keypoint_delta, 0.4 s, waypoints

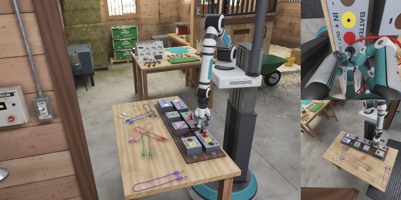R 298 805 1272, 0 100 0, -73 0 69, 1, tips 0 -12 147, 26 -9 109, 4 5 144, -5 5 146, -26 -9 108. Base. Camera 891, -2 42 91, 100 5 0

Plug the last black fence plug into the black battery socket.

R501499501507499493491499508t500496496i500500500m506508502r495509501l501500500 B500500500
